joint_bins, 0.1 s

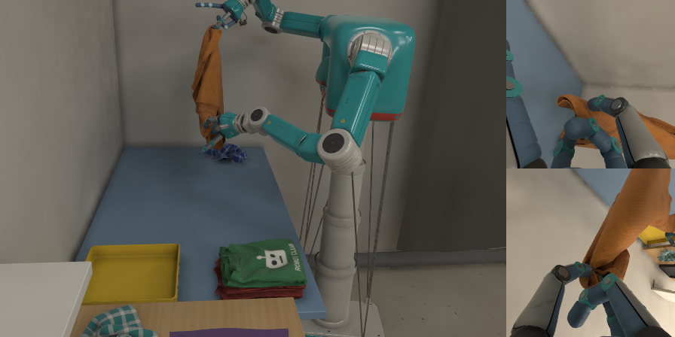R joints 80 47 -42 110 66 -84 -28, 525 -94 627, 64 36 -68, -29 93 22, 4, tips 0 -7 122, -17 0 79, 0 10 123, -98 0 106. L joints 12 46 -35 118 2 -30 -96, 500 200 344, 86 -44 -28, 48 47 74, 0, tips 0 4 121, 99 0 106, 0 -9 123, 17 0 79. Torso joints 673. Base. Camera 262 1585 786, 6 -92 -38, -100 -8 4

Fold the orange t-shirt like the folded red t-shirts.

123 132 131 131 131 131 127 0 128 128 128 128 128 128 128 128 128 128 128 128 131 143 128 138 137 122 120 0 128 128 128 128 128 128 128 128 128 128 128 128 128 128 128 128
